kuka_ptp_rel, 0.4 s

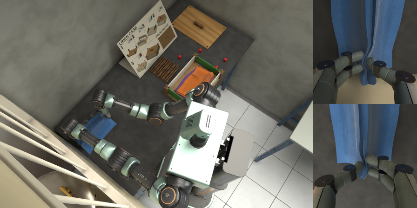R joints 39 -16 70 -8 -105 26, 608 -92 875, 6 9 -99, 95 -32 3, 3, tips 0 -10 143, 12 10 145, -12 11 145. L joints 61 -15 30 -7 -91 -5, 669 76 874, 1 -1 -100, -95 32 -2, 2, tips 0 9 143, 12 -10 145, -12 -9 144. Torso joints 705. Base. Camera 100 295 2368, 15 -35 -93, -94 -34 -2

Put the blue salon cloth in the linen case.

R: PTP_REL {A1 -0.35, A2 -0.07, A3 0.33, A4 -0.12, A5 0.03, A6 -0.07}
R: GRIP(0.0)
L: PTP_REL {A1 -0.11, A2 0.01, A3 -0.12, A4 -0.02, A5 0.23, A6 0.00}
L: GRIP(0.0)
L: SET_thumb({thumb_x 0.0, thumb_y -1.9, thumb_z -0.9})
SET_torso({t1 33.0})
